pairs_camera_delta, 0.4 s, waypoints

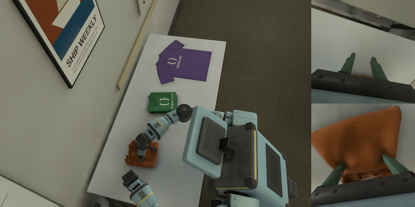R -89 332 1722, -6 53 85, -18 83 -53, 106. L -115 504 1537, 10 51 86, -97 -13 18, 43. Base. Camera 1638, -10 -55 -83

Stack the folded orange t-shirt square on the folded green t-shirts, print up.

R: position x=+0 y=+1 z=+2 | L: position x=+0 y=+0 z=+0
